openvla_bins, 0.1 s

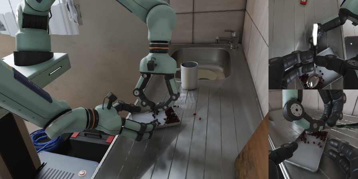R 30 95 730, 82 6 57, 47 50 -73, 78, tips 0 -51 176, 15 49 178, -15 50 178. L 70 62 699, -3 99 17, -95 -8 31, 0, tips 0 13 159, 15 -8 160, -15 -8 159. Camera 469, -11 -88 -47

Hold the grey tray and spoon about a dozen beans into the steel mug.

128 128 128 128 128 128 131 128 128 128 128 128 128 128 128 128 128 128 128 128 128 128 1 128 128 128 128 128 128 128 128 128
